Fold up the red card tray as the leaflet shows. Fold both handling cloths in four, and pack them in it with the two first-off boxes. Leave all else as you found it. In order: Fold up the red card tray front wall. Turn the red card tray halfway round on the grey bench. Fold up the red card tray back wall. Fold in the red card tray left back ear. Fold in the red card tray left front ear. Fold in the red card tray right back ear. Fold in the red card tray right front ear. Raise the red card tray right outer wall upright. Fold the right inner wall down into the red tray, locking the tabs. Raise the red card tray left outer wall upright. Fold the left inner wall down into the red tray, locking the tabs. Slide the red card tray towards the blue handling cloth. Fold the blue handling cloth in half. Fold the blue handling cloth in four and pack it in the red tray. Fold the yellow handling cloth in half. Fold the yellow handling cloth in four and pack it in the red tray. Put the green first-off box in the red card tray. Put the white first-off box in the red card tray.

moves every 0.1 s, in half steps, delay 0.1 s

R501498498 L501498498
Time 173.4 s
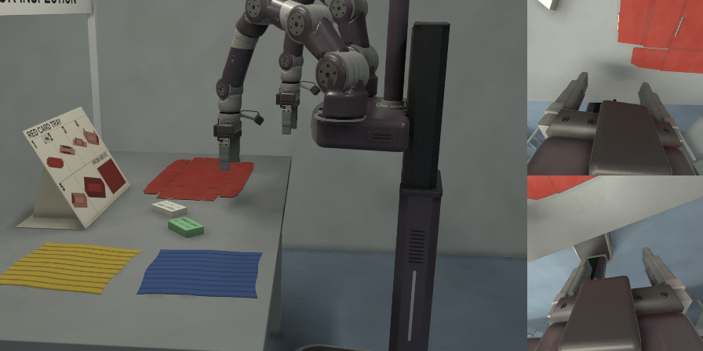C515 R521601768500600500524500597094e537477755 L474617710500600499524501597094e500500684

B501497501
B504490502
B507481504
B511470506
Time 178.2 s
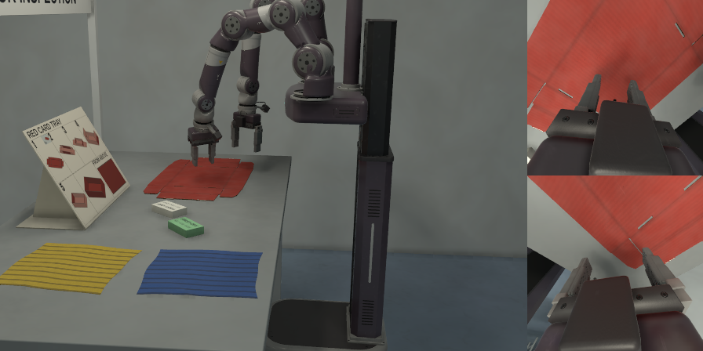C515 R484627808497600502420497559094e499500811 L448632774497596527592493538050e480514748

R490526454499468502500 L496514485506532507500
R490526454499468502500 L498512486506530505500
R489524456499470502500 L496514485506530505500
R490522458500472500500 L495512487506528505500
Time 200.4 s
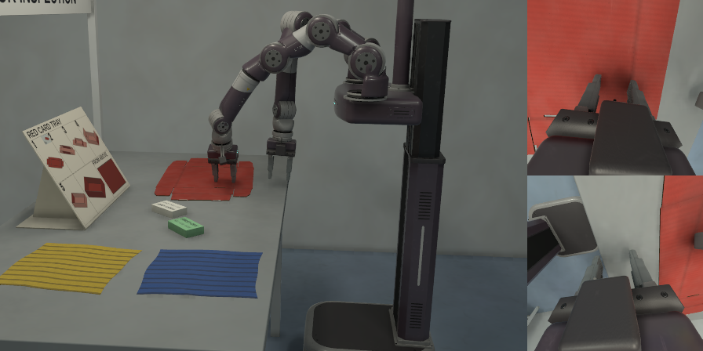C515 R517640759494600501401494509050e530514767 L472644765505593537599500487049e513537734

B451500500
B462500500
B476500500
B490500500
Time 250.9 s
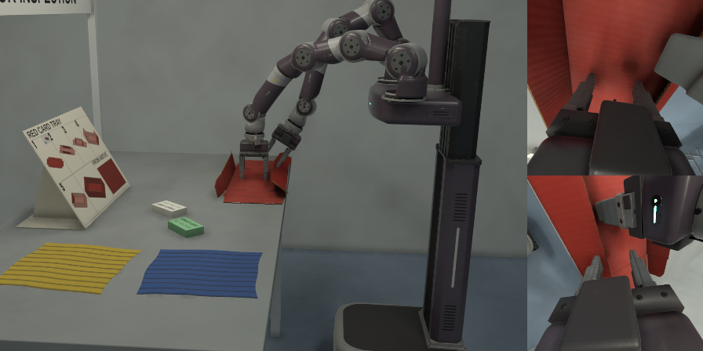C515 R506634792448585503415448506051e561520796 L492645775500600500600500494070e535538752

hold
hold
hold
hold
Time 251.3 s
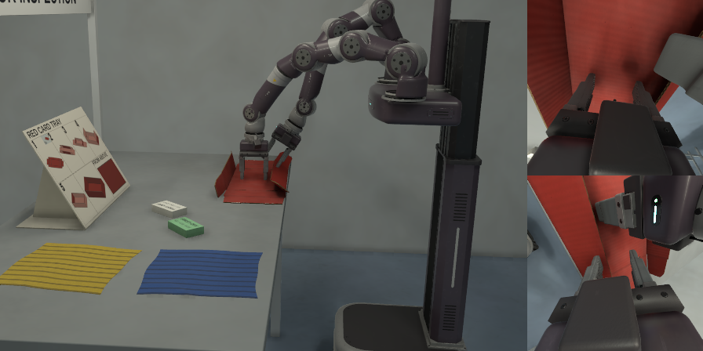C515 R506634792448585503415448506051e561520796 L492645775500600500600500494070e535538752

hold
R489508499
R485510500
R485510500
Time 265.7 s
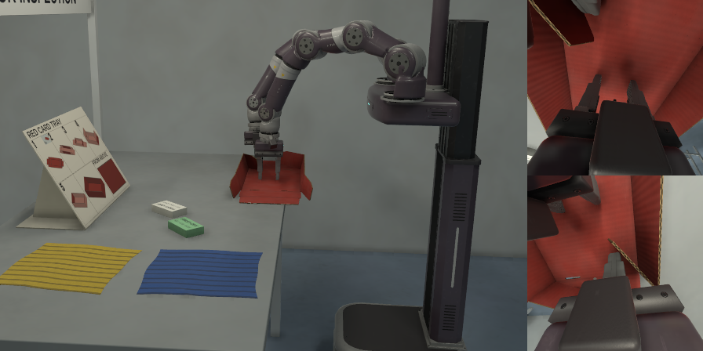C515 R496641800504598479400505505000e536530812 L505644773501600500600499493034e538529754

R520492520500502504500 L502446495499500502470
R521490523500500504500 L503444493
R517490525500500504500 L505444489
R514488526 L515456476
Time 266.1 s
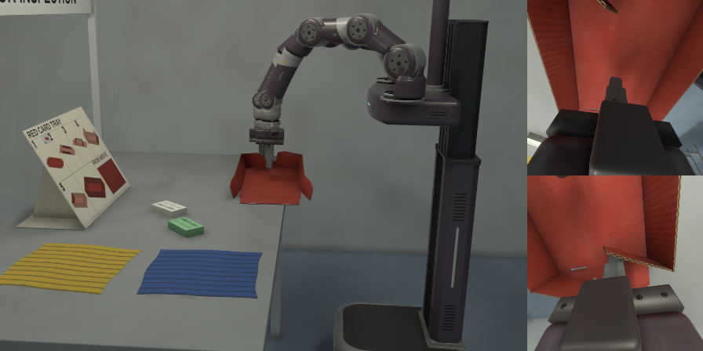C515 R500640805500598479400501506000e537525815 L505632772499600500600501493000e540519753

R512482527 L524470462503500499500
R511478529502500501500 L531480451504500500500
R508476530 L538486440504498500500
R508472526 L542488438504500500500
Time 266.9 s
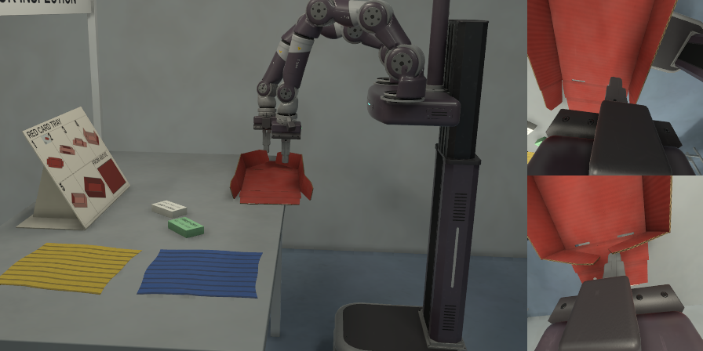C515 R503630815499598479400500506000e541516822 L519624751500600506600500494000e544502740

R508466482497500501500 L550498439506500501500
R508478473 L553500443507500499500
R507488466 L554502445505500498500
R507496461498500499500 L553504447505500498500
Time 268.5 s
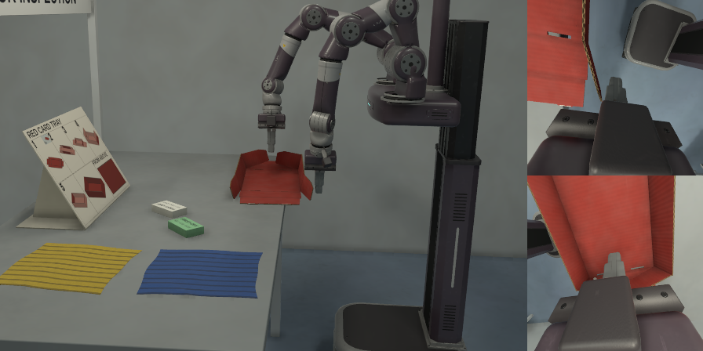C515 R507625791499597475400500506000e542508808 L544640723501598520600500494000e559516712

hold
hold
hold
L500498500
hold
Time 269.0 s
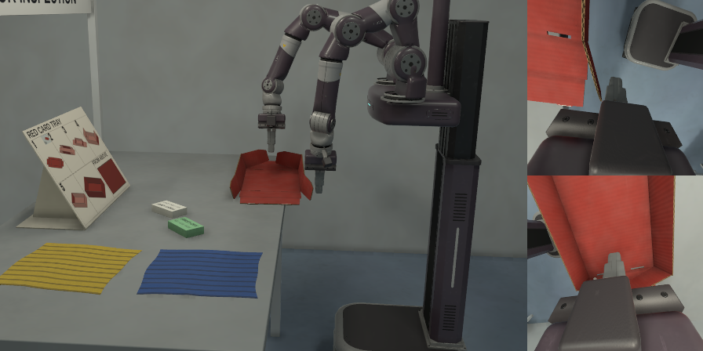C515 R507625791499597475400500506000e542508808 L544640722501598520600500494000e559516712

L500500500
hold
hold
hold
R500522480500498500540
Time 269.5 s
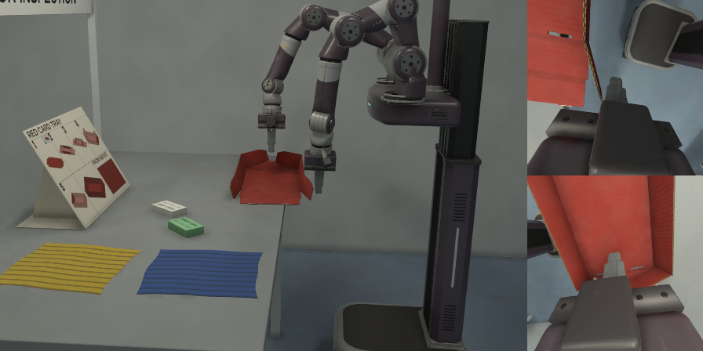C515 R507625791498597475400500506000e542508808 L544640722501598520600500494000e559516712

R499546460500494500540
R499562449500496500540
R499566449500498500536
R501560463
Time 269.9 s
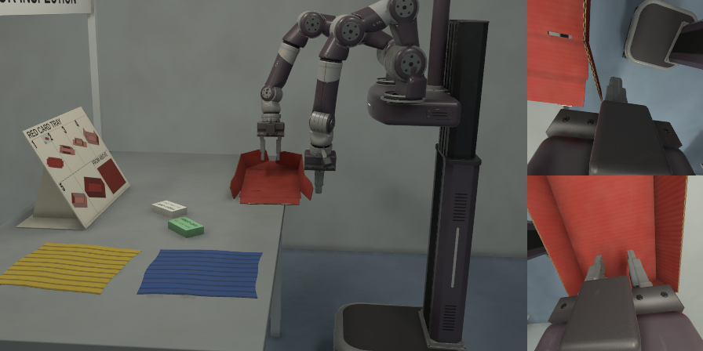C515 R506633785499597475400500504043e540516803 L544640722501598520600500494000e559516712

R500548480499500502500
R501536492 L491502496500498500500
R503526497 L477506492500496500500
L462506492500496500500
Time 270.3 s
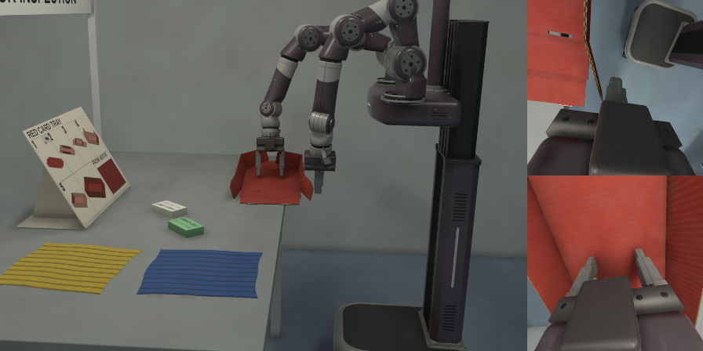C515 R506644779500597475400500504070e538526799 L543641722501598520600500494000e558516712

L449502492
L440500497
L437498504
L438498516
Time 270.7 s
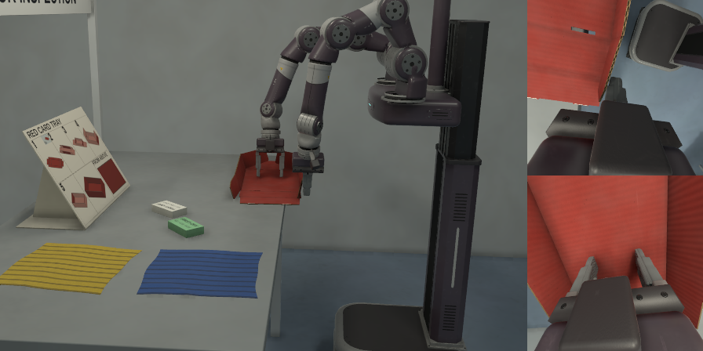C515 R506644779499597475400500504070e538526799 L533642720501598520600500496000e550518711

L440496525
L450496537
L458498544
L467498553
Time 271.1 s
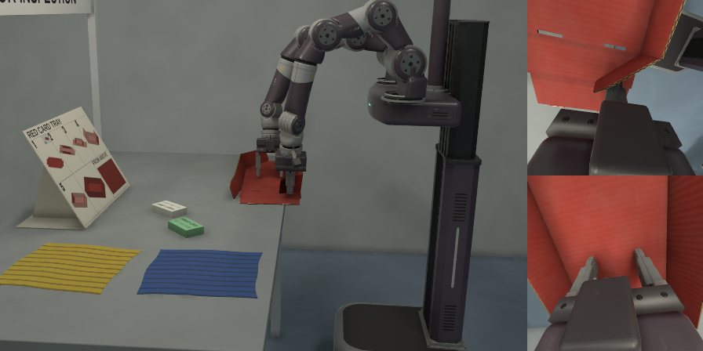C515 R506644779499597475400500504070e538526799 L520641725501598520600500496000e543519714

L477498560
L491498562502500501500
L504498559
L514498552
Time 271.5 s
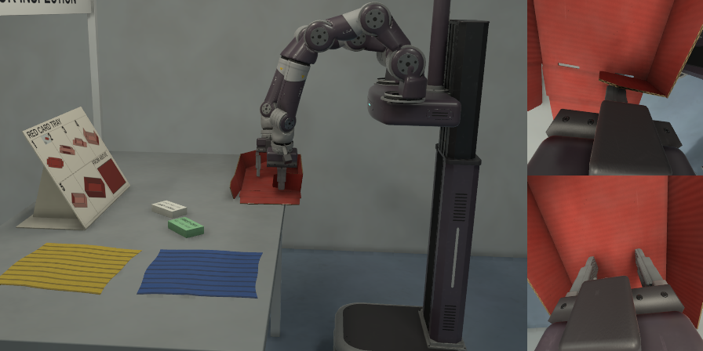C515 R506644779499597475400500504070e538526799 L515641737501598520600500496000e540520723

L517498545
L521498536
L521498527
L516498518
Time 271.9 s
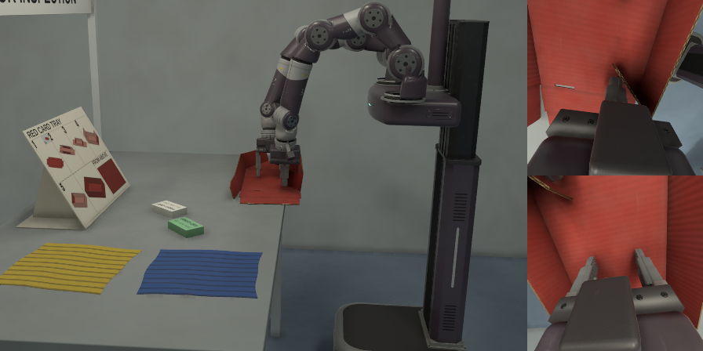C515 R506644779499597475400500504070e538526799 L518641747500598520600500496000e542520730

L512500512
hold
L504500502
hold
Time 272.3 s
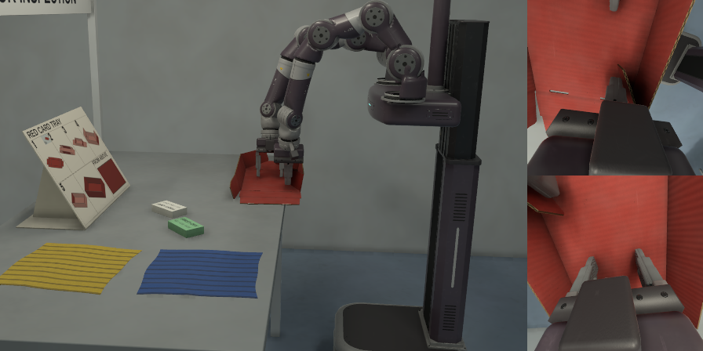C515 R506644779499597475400500504070e538526799 L521641750500598520600500496000e544520732

hold
hold
L490496484
L477494468
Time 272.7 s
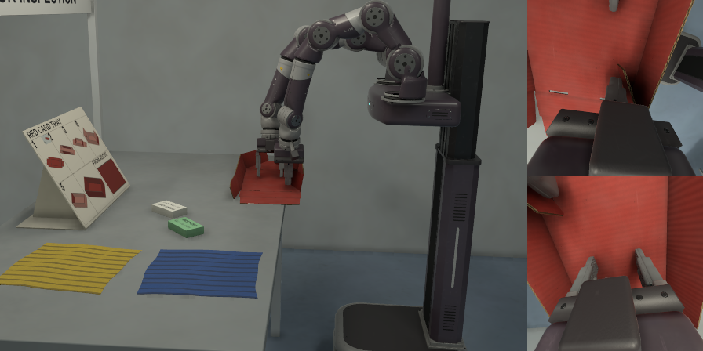C515 R506644779499597475400500504070e538526799 L521641749501598520600500496000e544520732

L472494454
L472490450499500502500
L478484442500498504500e494486460
L484478438499498506500e502482457
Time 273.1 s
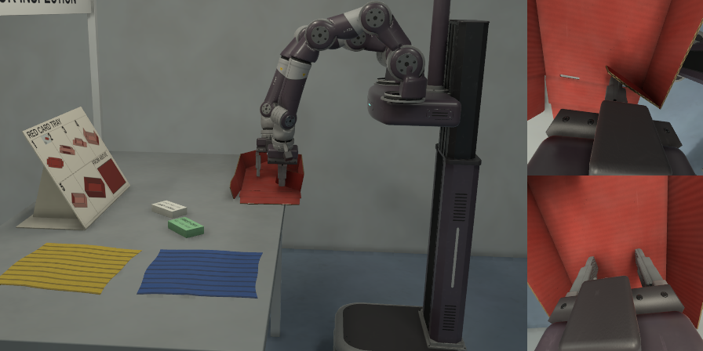C515 R506644779499597475400500504070e538526799 L515640740500598521600501496000e541519725

L477474444499498508500e505480460
Re500510500 L465470451499498513500e504480467
L448466465499498513500
L434464476498498514500
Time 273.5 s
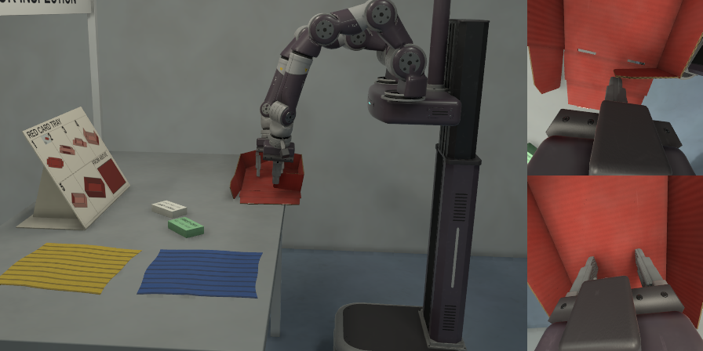C515 R506644779499597475400500504070e538526799 L509634728492598521600508498000e542515717

L426462484498496514500
L425464486498496514500
L422476493498498514500
L418486498498498514500
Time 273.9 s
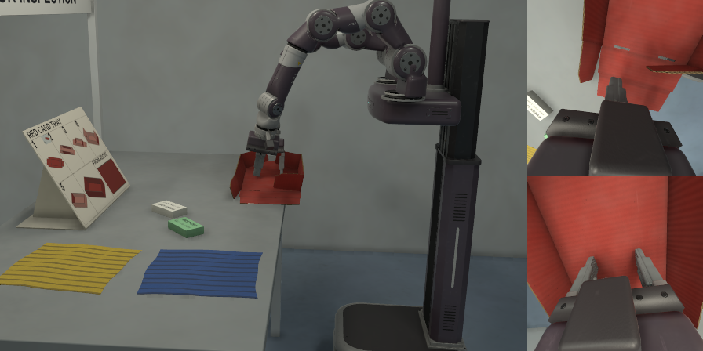C515 R506644779499597475400500504070e538526799 L493627724482596519598518500000e541512714

L418494502498498514500
L421500506499498513500
L429512507499498511500
L439522508500498509500
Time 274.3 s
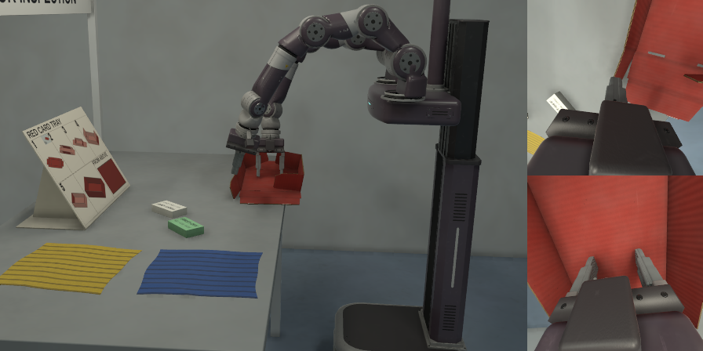C515 R506644779499597475400500504070e538526799 L476626724474595518596527501000e536517715

L455536506499498506500
L472546505500498504500
L488550503
L500546500
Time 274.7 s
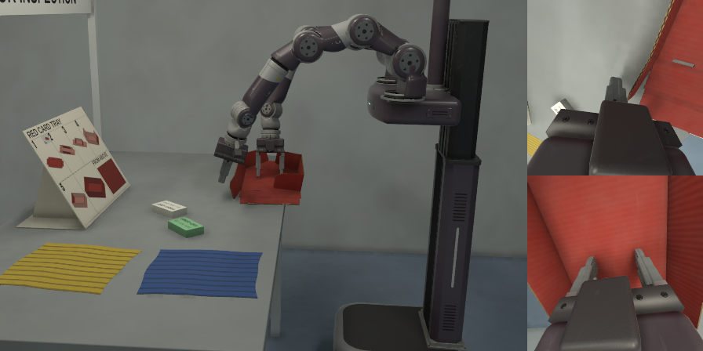C515 R506644779499597475400500504070e538526799 L467635725470594518595530502000e531528716

L520534496502500501500
L536518488506502496500
L548506487506502492500
L556502488503502488500
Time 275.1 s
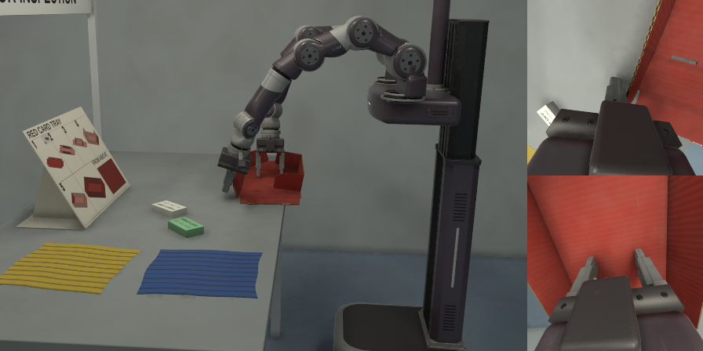C515 R506644779499597475400500504070e538526799 L471641723472594520596528502000e532533714

L560502494500502487500
L560500503498504486500
L561500517499504484500
L558500527499504482500
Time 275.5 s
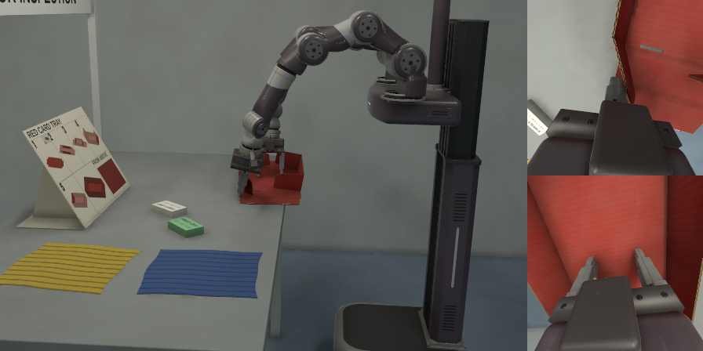C515 R506644779499597475400500504070e538526799 L484641723481596521598519500000e534529713

L553500537499504482500
L545500545499504484500
L534500555500502487500
L521500560501502489500
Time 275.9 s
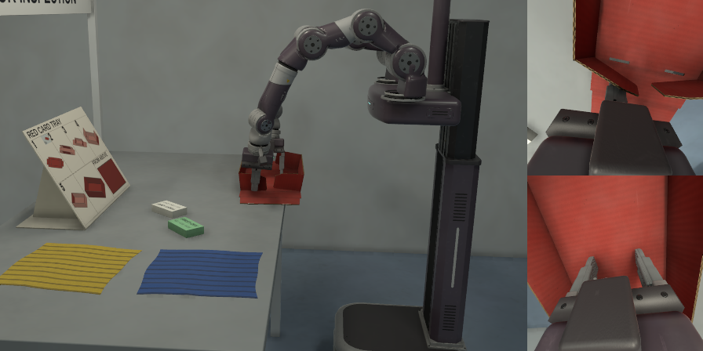C515 R506644779499597475400500504070e538526799 L494641731493598520600507497000e534526718

L509500561501502492500
L499498561500502496500
L489498554500502496500
L484498545
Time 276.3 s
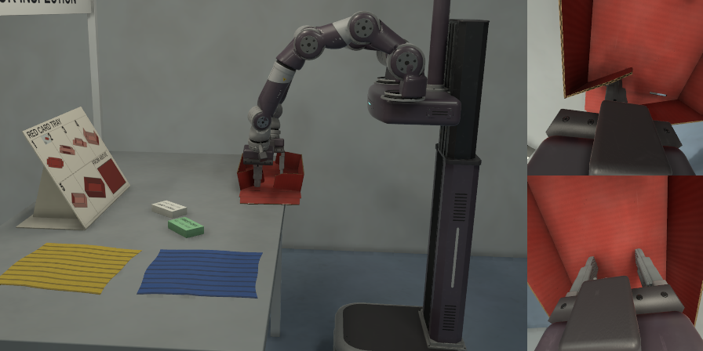C515 R506644779499597475400500504070e538526799 L495641744499598520600502496000e534526726

L482498534501500498500
L482498525
L490498513
L496498505
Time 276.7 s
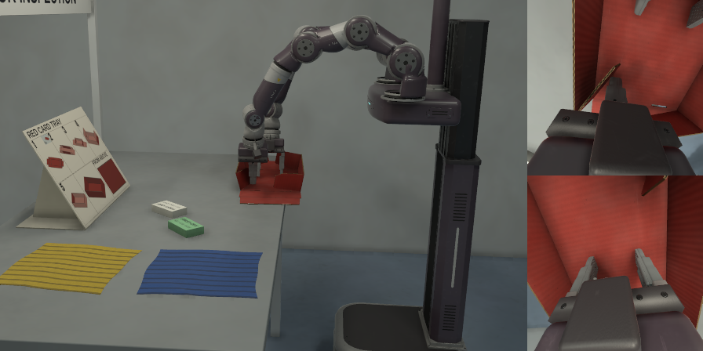C515 R506644779499597475400500504070e538526799 L491641750500598520600500496000e532529731

hold
hold
R504514500 L509496484
R504516500 L518494471
L522490462
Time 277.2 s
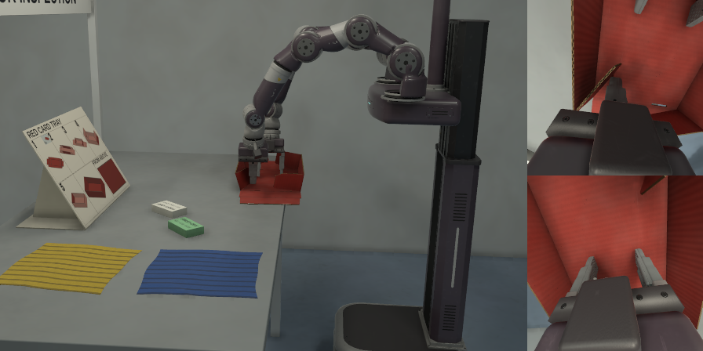C515 R506644779499597475400500504070e538526799 L493641749500598520600501496000e532529730

L521488459
L513482457
L508476453
L505472452
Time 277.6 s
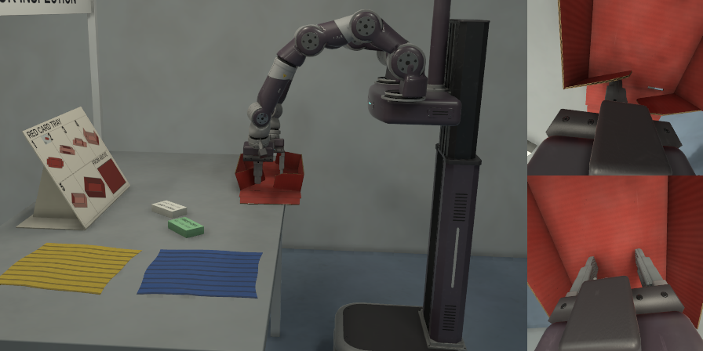C515 R506644779499597475400500504070e538526799 L496638740500598521600501496000e534524725

L504468453501498498500
L507470459502488496500
L511472466503480493500
L514474469504474491500
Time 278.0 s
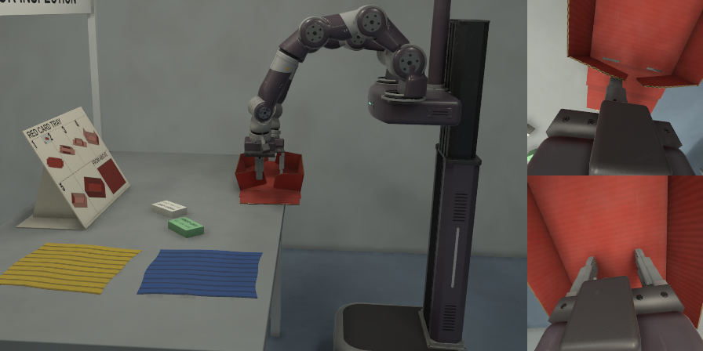C515 R506644779499597475400500504070e538527799 L498631730500598522600499502000e535518718

L513474471506470492500
L515474472506468492500
L517478473506468492500
L519488473505470489500
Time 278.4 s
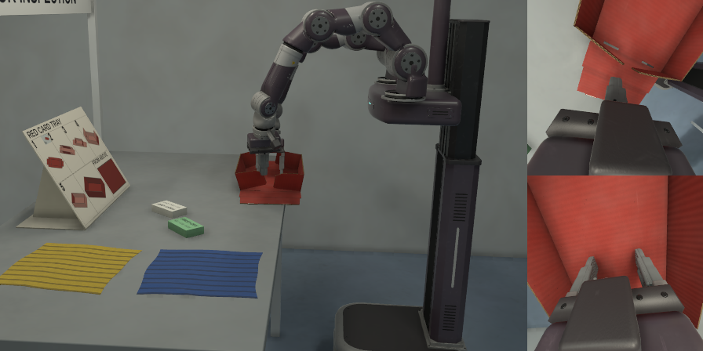C515 R506644779499597475400500504070e538527799 L501626724500596526597493524000e537513712

L521498474506470487500
L523506473506468487500
L525510474506468487500
L523510473507468485500
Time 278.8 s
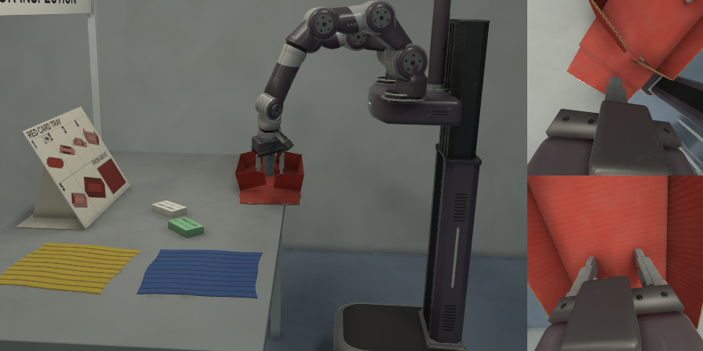C515 R506644779499597475400500504070e538526799 L505626718502595531588484545000e539511707

L523510473508468486500
L523510473506468487500
L524508476506468487500
L524508476506468487500
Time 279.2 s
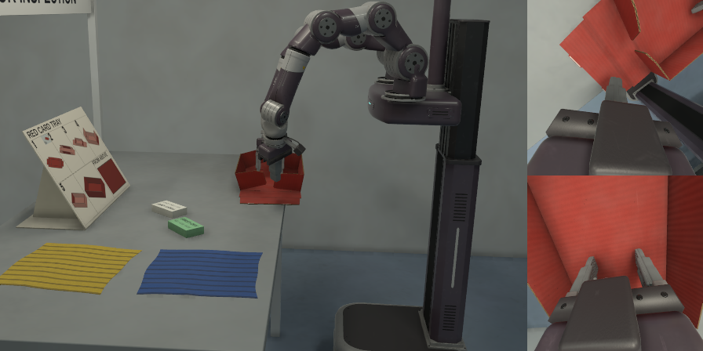C515 R506644779499597475400500504070e538526799 L510628712503593536573473563000e539513700

L522510475506470487500
L521510474506470487500
L521508474506470487500
L522508477506470487500
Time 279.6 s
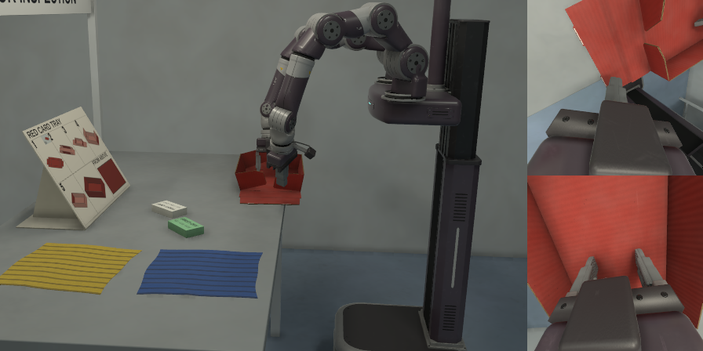C515 R506644779499597475400500504070e538526799 L515630707503591542553463576000e541515694

L521512479506472487500
L519520482508472488500
L516526485508474488500
L517528488508476486500
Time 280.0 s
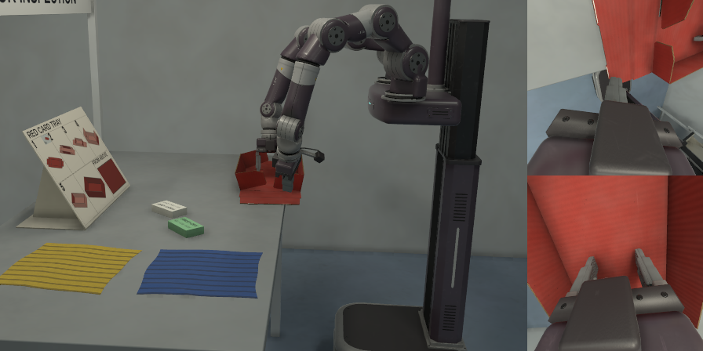C515 R506644779499597475400500504070e538526799 L519634702502588547532455583000e542518687

L516528490508478486500
Re500516500 L516528490508478486500e495532473
L515528491506480487500
L511528494507484490500
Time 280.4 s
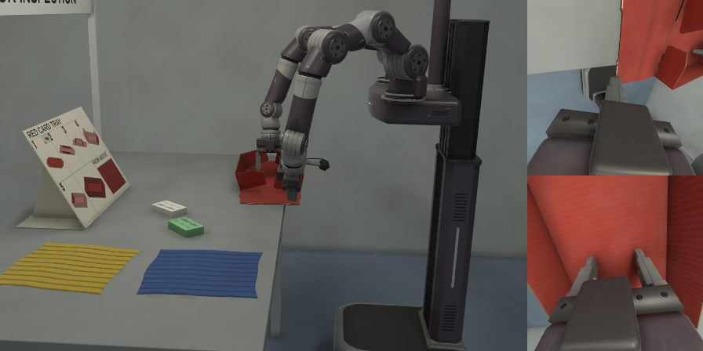C515 R506644779499597475400500504070e538527799 L522640700502585553513447584000e542526681

L506530496506486492500
L505534502507492494500
L502532505505498498500
L500520504
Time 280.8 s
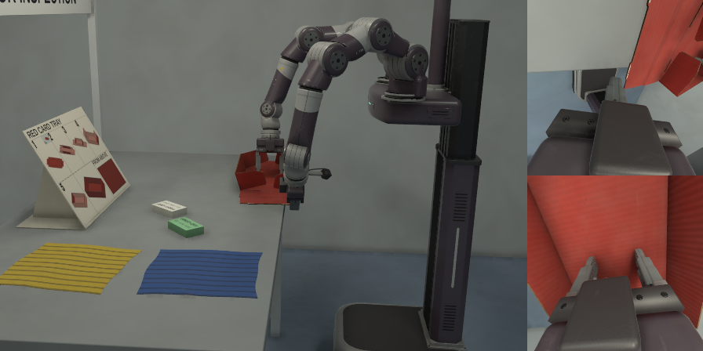C515 R506644779499597475400500504070e538527799 L524647699503581558503442581000e542534678

L501506503
hold
hold
L502506510
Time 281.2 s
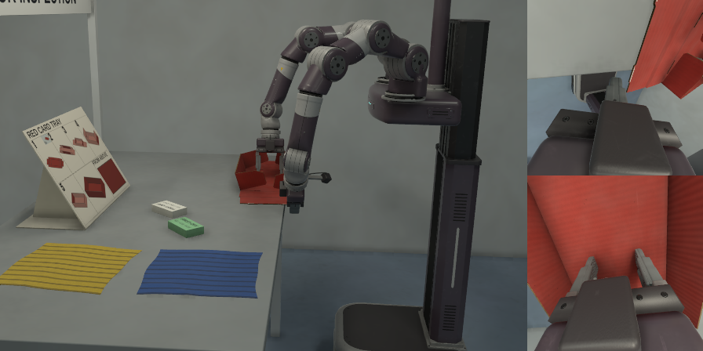C515 R506644779499597475400500504070e538527799 L524649699503581558503442581000e542537678

L502512519
L502508525
L501498527
L502484519
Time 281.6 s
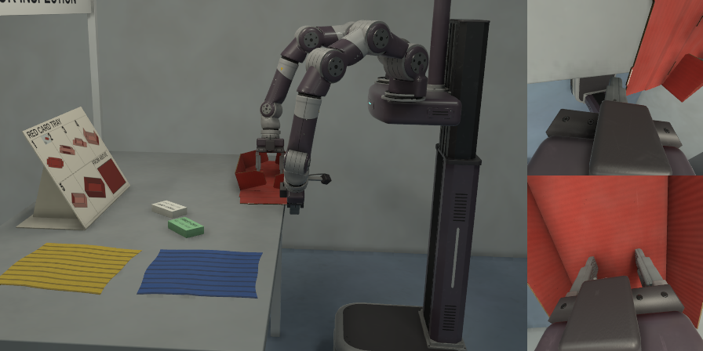C515 R506644779499597475400500504070e538527799 L524651703503581558504442581000e541538680

L501472512
L500460509502500501500
L501452512
L501446516
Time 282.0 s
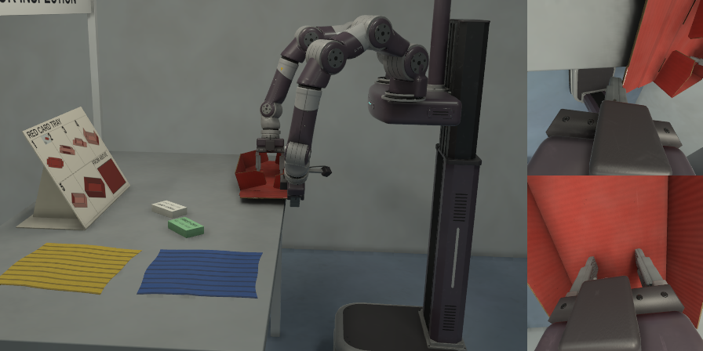C515 R506644779499597475400500504070e538527799 L524644705502581558504442581000e541532681

L501444522
L503442528
L502442534
L502446538
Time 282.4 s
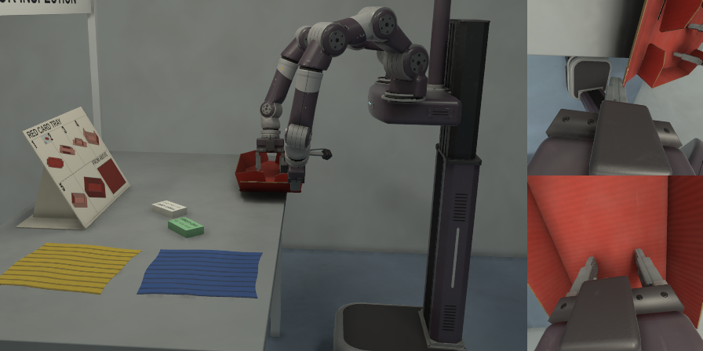C515 R506644779499597475400500504070e538527799 L525632710502581558504442581000e542521685

L500450544
L492456547
L483464547
L469472548500500500500
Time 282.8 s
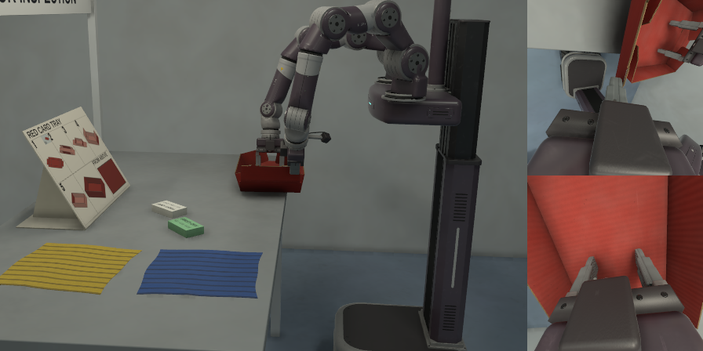C515 R506644779499597475400500504070e538527799 L524622719502581558504442581000e543511692

L458478549497500501500
L450482547496500500500
L449486545493500501500
L454490543491498500500
